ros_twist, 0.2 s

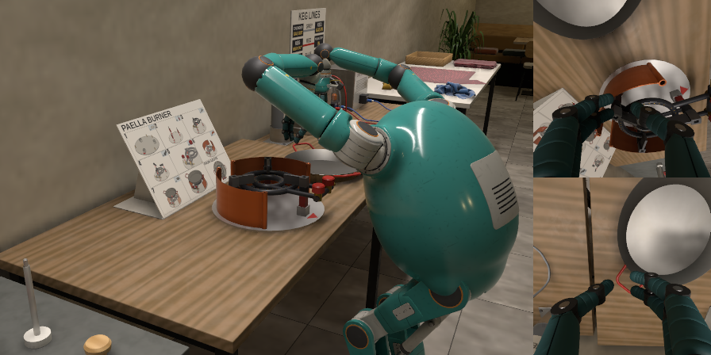R 574 -251 175, -1 1 -100, -36 93 1, 22, tips 0 -20 145, 12 19 147, -12 19 147. L 423 92 184, 6 27 -96, -97 25 1, 22, tips 0 20 145, 12 -19 146, -12 -18 146. Base. Camera -632 1361 650, 64 -69 -34, -73 -68 1

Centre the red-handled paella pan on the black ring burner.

right_twist: {linear: {x: 0.125, y: 0.068, z: -0.078}, angular: {x: -0.04, y: -0.04, z: 1.16}}
right_gripper: {position: 0.022}
right_thumb: {thumb_x: 0.000, thumb_y: 0.000, thumb_z: 0.000}
right_index: {index_x: 0.000, index_y: 0.000, index_z: 0.000}
right_middle: {middle_x: 0.000, middle_y: 0.000, middle_z: 0.000}
left_twist: {linear: {x: -0.073, y: -0.073, z: 0.026}, angular: {x: -0.11, y: 0.01, z: 1.19}}
left_gripper: {position: 0.022}
left_thumb: {thumb_x: 0.000, thumb_y: 0.000, thumb_z: 0.000}
left_index: {index_x: 0.000, index_y: 0.000, index_z: 0.000}
left_middle: {middle_x: 0.000, middle_y: 0.000, middle_z: 0.000}
cmd_vel: {linear: {x: 0.000, y: 0.000}, angular: {z: 0.00}}
